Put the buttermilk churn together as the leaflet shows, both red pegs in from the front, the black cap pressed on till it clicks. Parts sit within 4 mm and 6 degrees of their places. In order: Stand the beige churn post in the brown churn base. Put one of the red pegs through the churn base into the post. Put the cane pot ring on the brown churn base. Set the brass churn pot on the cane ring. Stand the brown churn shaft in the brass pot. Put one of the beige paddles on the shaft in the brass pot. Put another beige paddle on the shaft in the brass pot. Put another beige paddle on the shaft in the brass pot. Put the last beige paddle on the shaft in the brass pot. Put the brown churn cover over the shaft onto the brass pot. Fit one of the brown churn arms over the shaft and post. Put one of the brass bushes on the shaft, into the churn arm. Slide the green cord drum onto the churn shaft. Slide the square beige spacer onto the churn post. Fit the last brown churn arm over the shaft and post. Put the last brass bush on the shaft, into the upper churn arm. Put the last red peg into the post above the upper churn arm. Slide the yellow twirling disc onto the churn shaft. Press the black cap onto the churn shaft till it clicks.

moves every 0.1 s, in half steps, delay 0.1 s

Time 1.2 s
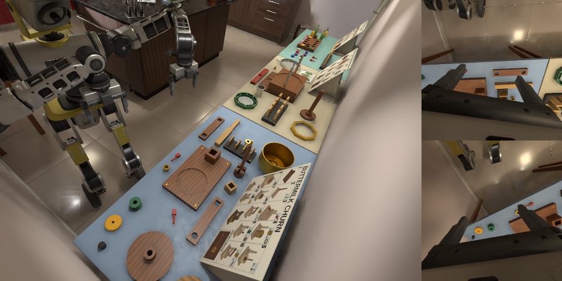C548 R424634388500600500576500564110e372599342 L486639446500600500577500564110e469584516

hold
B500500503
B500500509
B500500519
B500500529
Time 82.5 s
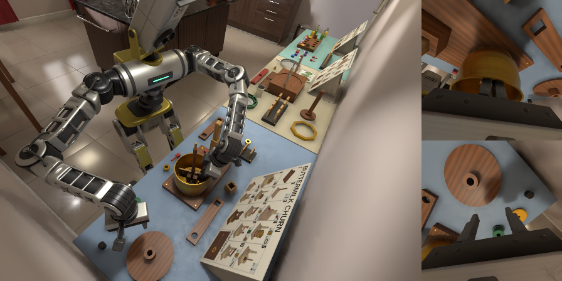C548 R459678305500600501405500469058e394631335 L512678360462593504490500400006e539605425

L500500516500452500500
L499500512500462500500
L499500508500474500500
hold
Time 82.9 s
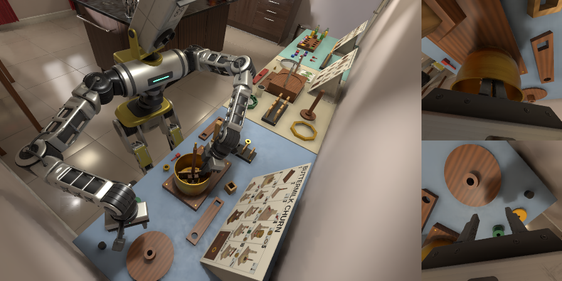C548 R459678305500600500405500469058e394631335 L512678363463593491522500402006e544598432

L500500502502496500514
L500500500500500500509
L500500500500500500500
hold
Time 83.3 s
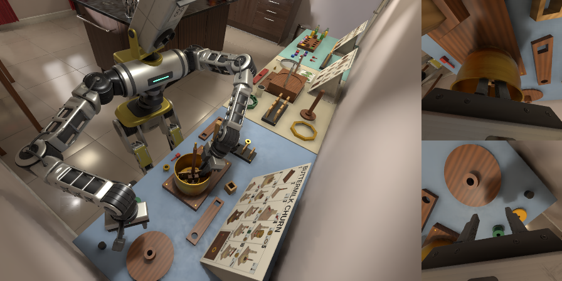C548 R459678305500600500405500469058e394631335 L512678364464593490525500403015e544596433

L500496500
L500476500
L502452500
L506438503498504498500
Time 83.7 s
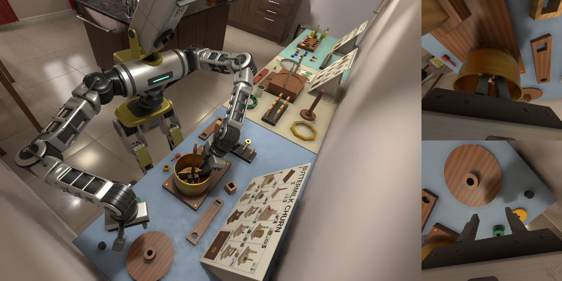C548 R459678305500600500405500469058e394631335 L512675364464593491526500403015e544595433

L511434507498512496500
L519430514495528492500
L531430525493544487500
L544438534492558483500
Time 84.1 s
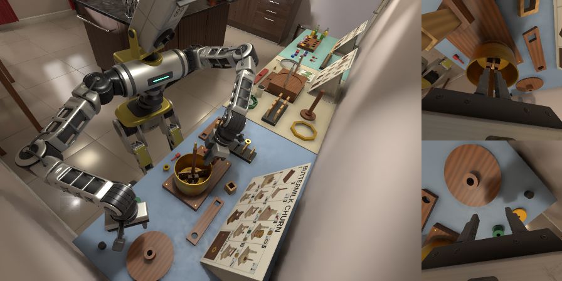C548 R459678305500600501405500469058e394631335 L515660366467594493511496401015e545588437

L550454541494566480504
L559474548494568482500
L564488554496570484500
L570496555499570486500
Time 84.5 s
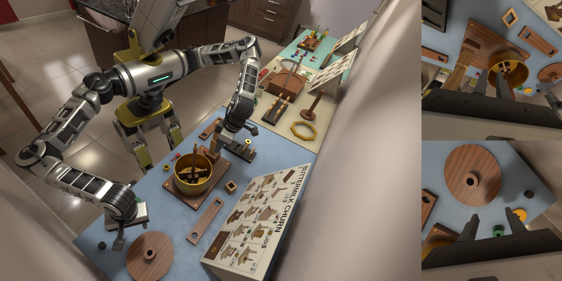C548 R459678305500600501405500469058e394631335 L527651376478598501462493408019e547584444

L570500557501570486500e520496536
L570502557503570488500
L570502557505570489504
L566508554509572493500
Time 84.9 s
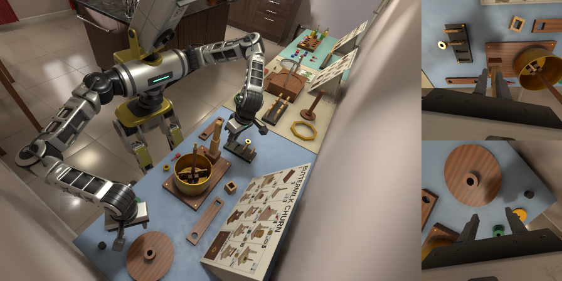C548 R459678305500600501405500469058e394631335 L542651388491599510420499439019e552584452

L561516550511572493497
L553528543512570495500
L546542538514570497500
L537560530516570498500e510522497
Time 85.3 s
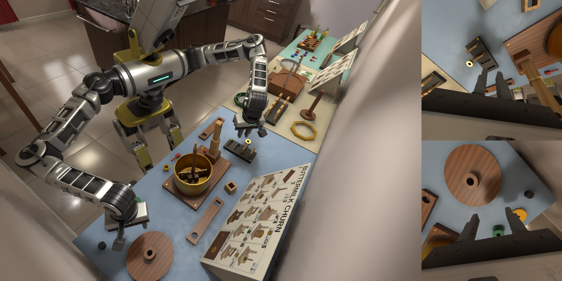C548 R459678305500600500405500469058e394631335 L554656399503598519401506488020e556587458

L531570525518568498500
L526572520520566500500
L522568518520560502500
L518554514516546502500
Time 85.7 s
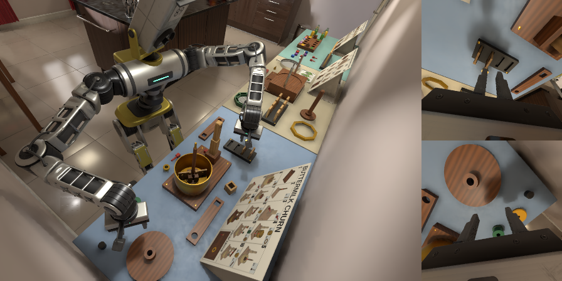C548 R459678305500600500405500469058e394630335 L561671404516595528408504539020e558593456

L511536509510530501500
L504518504504514500500
L500506502502504500500
L500500500
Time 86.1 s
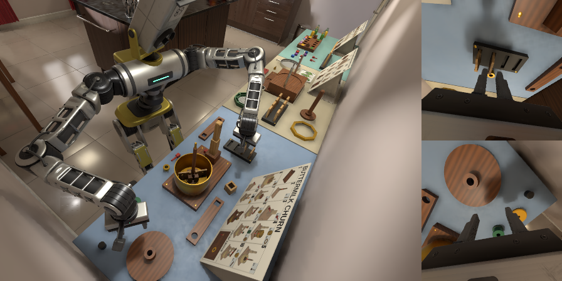C548 R459678305500600500405500469058e394631335 L563678406521593531417500556020e559597454

hold
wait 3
L505518506
L509536511498500500500
L510540515e513530513
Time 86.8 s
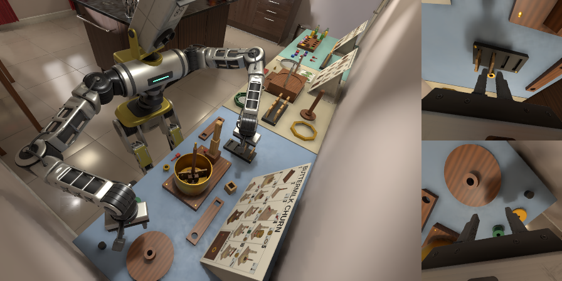C548 R459678305500600500405500469058e394631335 L563679406521593531417500556020e559598454

L507536513e513532513
L507532511
L507528509
L505518506
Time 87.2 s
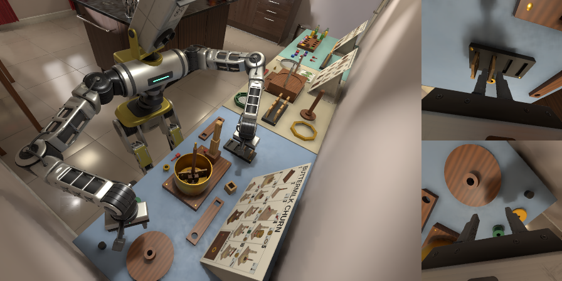C548 R459678305500600500405500469058e394630335 L565687409520593531417500556020e561604456

L500506502500500500480
hold
hold
hold
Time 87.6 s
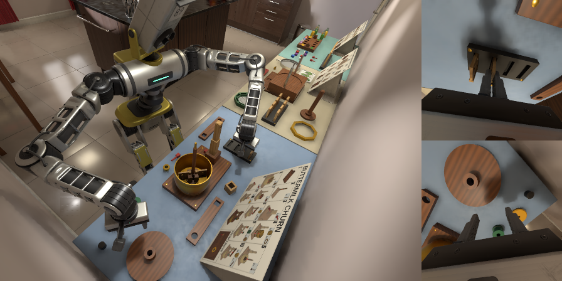C548 R459678305500600500405500469058e394631335 L566689410521593531417500556006e562605456

L500496500
L500474500
L500448500
L490428501
L478422504
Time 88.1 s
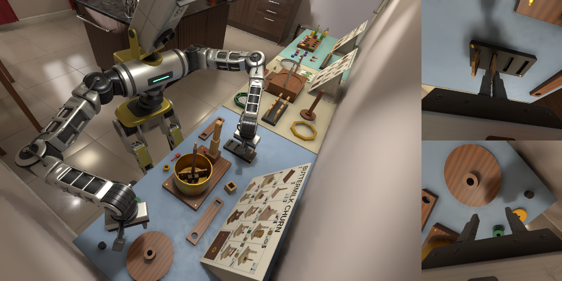C548 R459678305500600500405500469058e394631335 L566684410521593530417500556006e562602458

L461418510
L443414512
L431406515e481442514
L425402515
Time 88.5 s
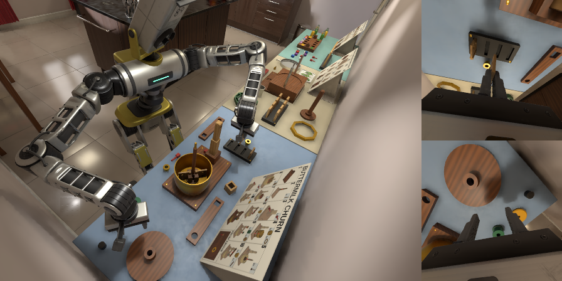C548 R459678305500600500405500469058e394631335 L557666411521593530417500556006e560593462

L421404512500506502500
L418412508501514506500
L415428494499532512500
L412448481496550517500
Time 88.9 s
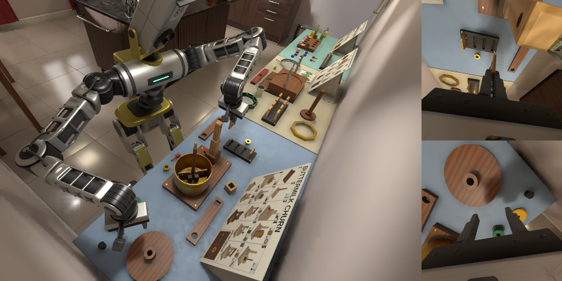C548 R459678305500600501405500469058e394631335 L541645414521593529420500560006e555581464

L419472470496562519500
L430492463494568519500e489500473
L436502460494570517500e491504471
L436502460491572515500e493508471
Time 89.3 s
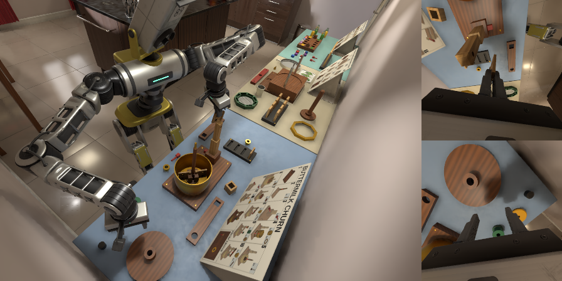C548 R459678305500600500405500469058e394631335 L523638408519597516453494588006e552578459

L436502462491572511500e491508469
L438502462491572509500
L440502460490572505500
L446504457490572503500
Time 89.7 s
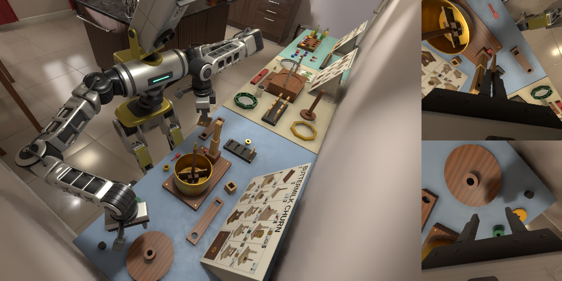C548 R459678305500600500405500469058e394631335 L510638400516599501506498600006e550580452

L455510454490572499500
L469516451487572495500e493518473
L485524445487572493500e500522480
L498530442487572491500
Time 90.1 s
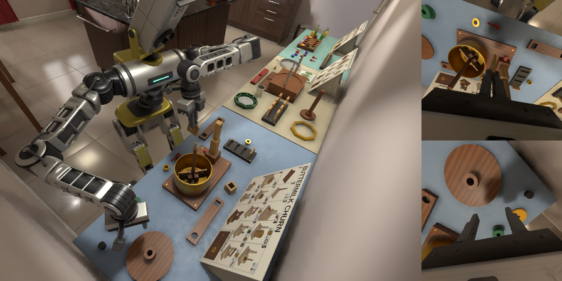C548 R459678305500600500405500469058e394631335 L500640390513598485557505582006e548584445

L508532439487570487500
L510536439486568485500
L509544447487556487500
L506552461489542489500
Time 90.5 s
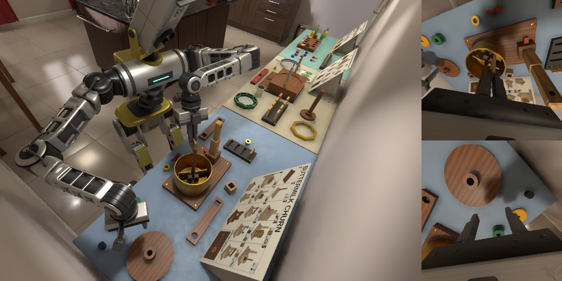C548 R459678305500600500405500469058e394631335 L501647377509595470591504541006e549591441

L504560478493524493500
L501564490498510496500
L502560496
L502548500
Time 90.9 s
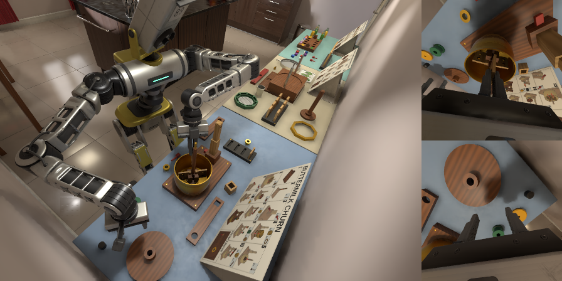C548 R459678305500600500405500469058e394631335 L502660371508593464598500521006e550599439

L500526500500500500500
L498508500
hold
hold
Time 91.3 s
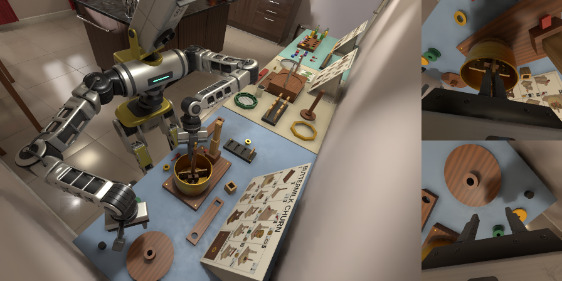C548 R459678305500600500405500469058e394631335 L502667370508593464598500521006e550602438

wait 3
L502500500
L502502500502502500500
L502504498502504500500
hold
L500504500
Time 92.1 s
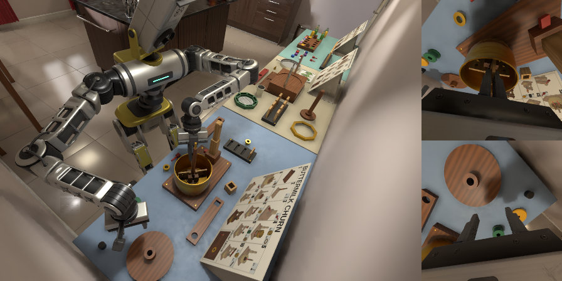C548 R459678305500600500405500469058e394631335 L502667370507593464598500520006e550603437

L500508502
L500512500
L500510500
L500510500
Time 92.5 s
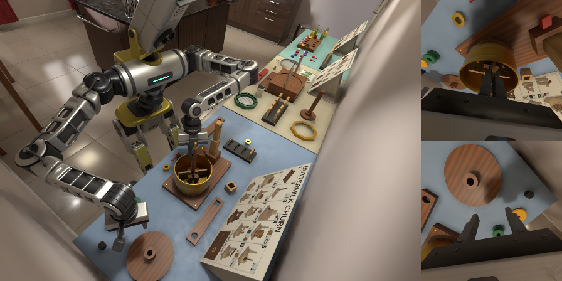C548 R459678305500600500405500469058e394631335 L502668370507593464598500519006e551603437

L500516500
L500500500
hold
hold
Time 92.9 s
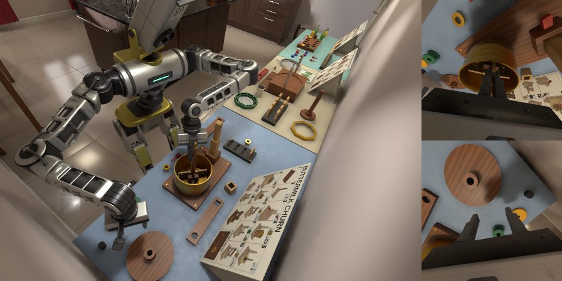C548 R459678305500600500405500469058e394631335 L502668371507593464598500519006e551603437

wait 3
L500502500
hold
L498502500
hold
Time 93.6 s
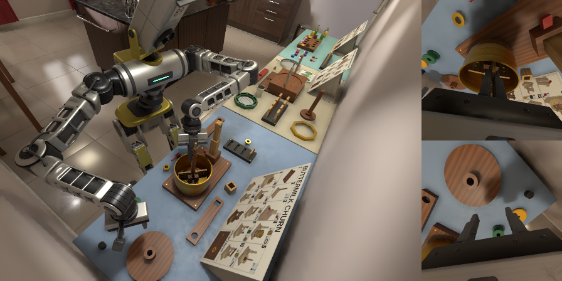C548 R459678305500600500405500469058e394631335 L502669370507593464598500519006e550604437

L500502498
hold
hold
L500502498
hold
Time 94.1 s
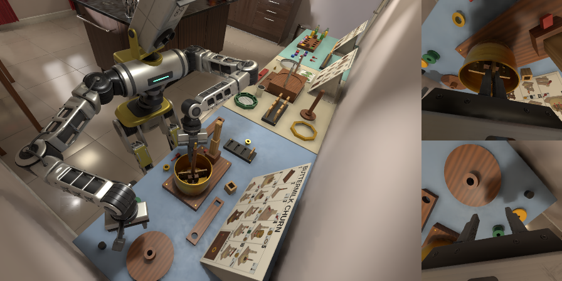C548 R459678305500600500405500469058e394631335 L502668370507593464598500519006e550603437

L500502496
hold
L500500500
hold
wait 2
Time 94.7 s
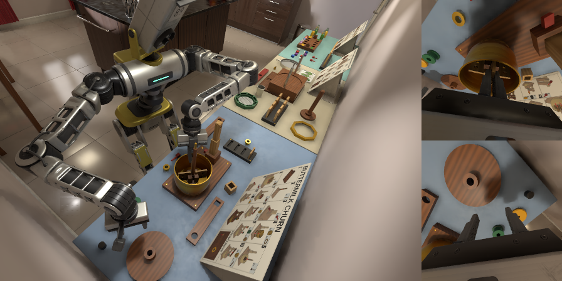C548 R459678305500600500405500469058e394631335 L502669370507593464598500519006e550604437

hold
L500502500
hold
L500504500
L500506500
L500508500
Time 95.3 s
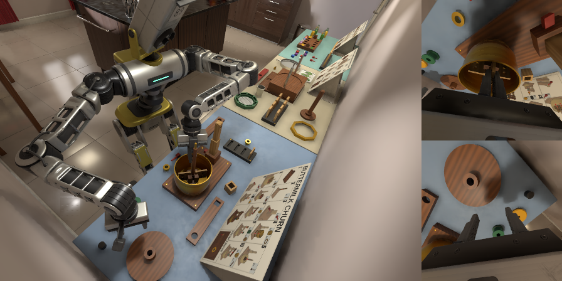C548 R459678305500600500405500469058e394631335 L502669370507593464598500519006e550604437

L500510500
L500512500
L500510500
L498510500
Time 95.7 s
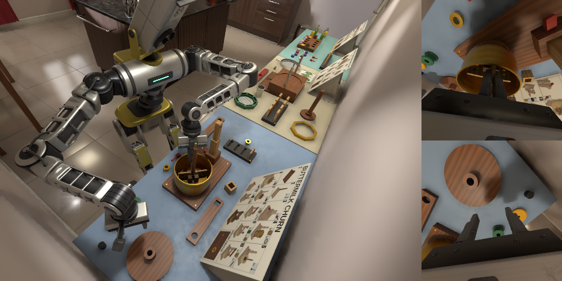C548 R459678305500600500405500469058e394631335 L502672370507593464598500519006e550605437

L498510500
L500510500
L500512500
L500512500
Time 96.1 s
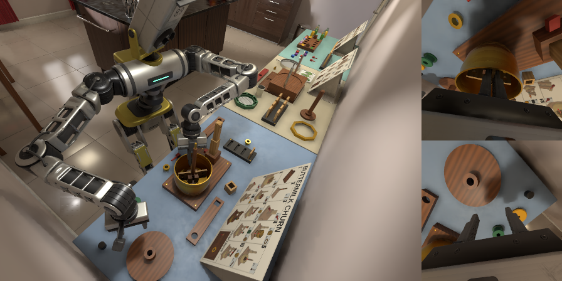C548 R459678305500600500405500469058e394631335 L502674370507593464598500519006e550606436

L500510500
L500510500
L500510500
L500510500
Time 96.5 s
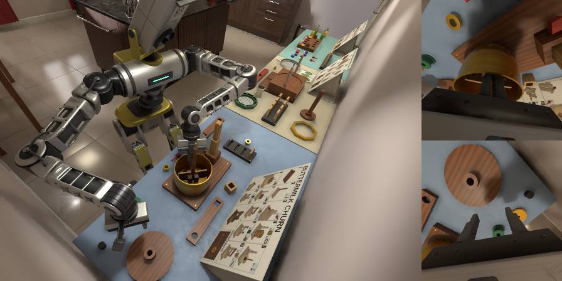C548 R459678305500600500405500469058e394631335 L502676370507593464598500519006e550608436

L500510500
L500512500
L500510500
hold
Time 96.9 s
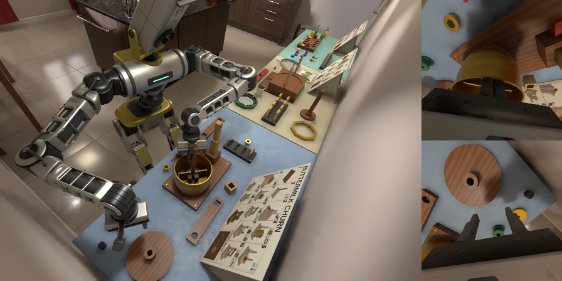C548 R459678305500600500405500469058e394631335 L502679370507593464598500519006e550609435

hold
L498502500502488500500
L494502499502474500500
L487500495500460502500
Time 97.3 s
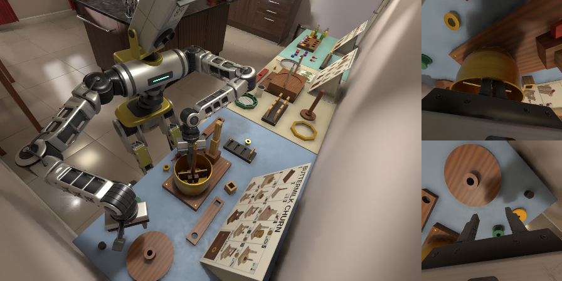C548 R459678305500600500405500469058e394631335 L501678370510593465597499525006e550609435

L485502493500448502500
L485502491500442500500
L485502491500442500500
L487502489500444500500
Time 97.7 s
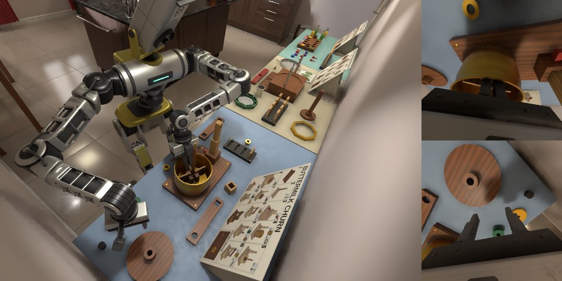C548 R459678305500600500405500469058e394631335 L498678368522593471580500560006e543609428

L489500489500448500500
L491500491500460500500
L495502492498474500500
L498500496498488500500
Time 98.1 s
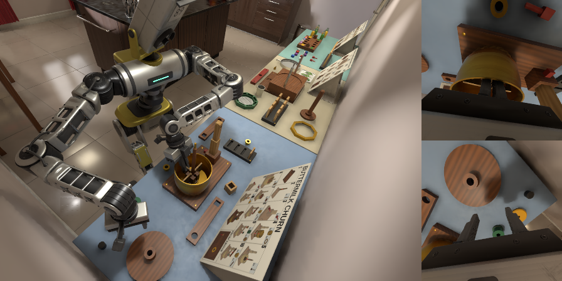C548 R459678305500600500405500469058e394631335 L496679366530593480555499583006e535611421

L500500498500496500514
L500500500500500500509
hold
hold
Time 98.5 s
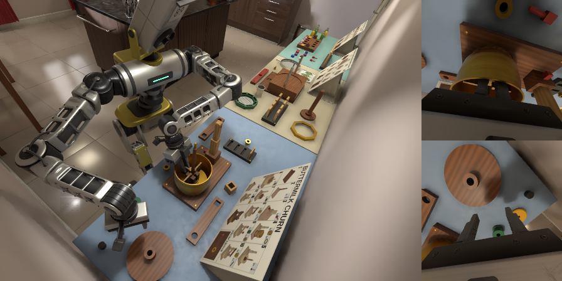C548 R459678305500600500405500469058e394631335 L496679366531593481552500585015e534611420

L500496500
L500476500
L498454502
L501438506500498502500
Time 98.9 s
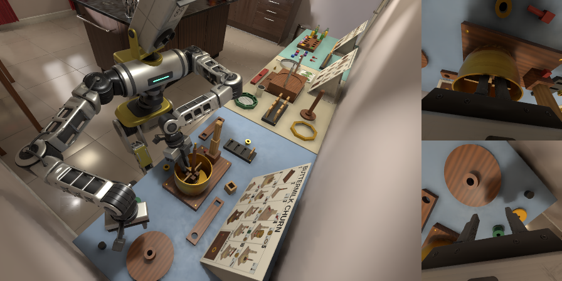C548 R459678305500600500405500469058e394631335 L496675366531593481553500585015e534610421

L505434512500494502500
L514430523500488504500
L526426538499480506500
L539420552499472508500
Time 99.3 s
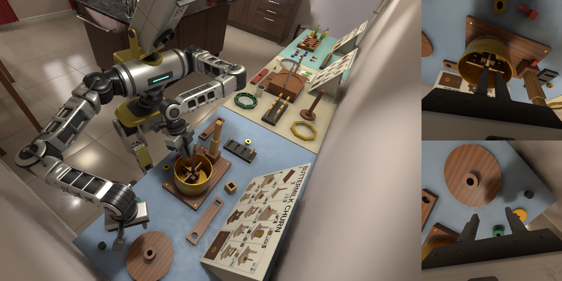C548 R459678305500600501405500469058e394631335 L498660370530594483547502588015e536603424

L547416564499466510500
L551414569499462510500
L553412571501462508500e538438577
L553416569501462508500e528432582
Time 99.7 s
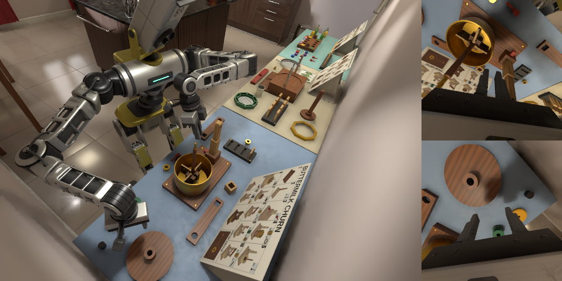C548 R459678305500600501405500469058e394631335 L508642384527596488523506597015e546594436

L555422567501462508504e523436586
L567438564501464508500e523456586
L578454559503464506500e521466588
L585476550503464506500e522486580
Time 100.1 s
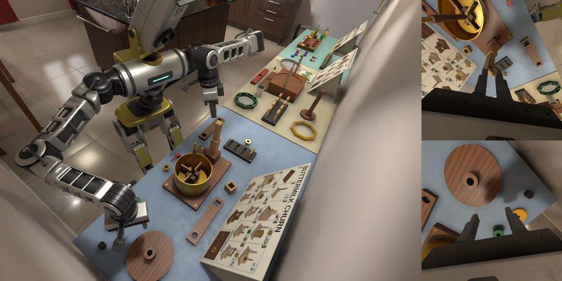C548 R459678305500600501405500469058e394630335 L521627398523597495496506600019e552581455

L588496539501464506500e525508566
L589522529502464504500e527524550
L584542520502464502504
L571562505502466502500
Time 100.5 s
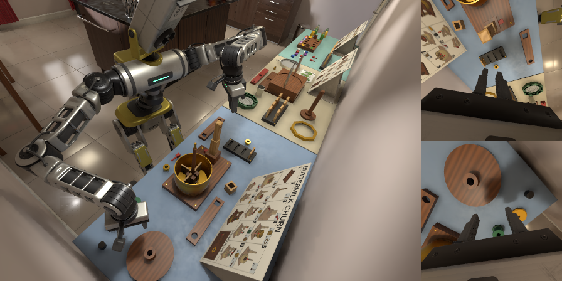C548 R459678305500600500405500469058e394631335 L540628406520598502469504595019e557582470

L562580494502466502497
L559594488502464502500
L559602484502462502500
L559606484502462500500
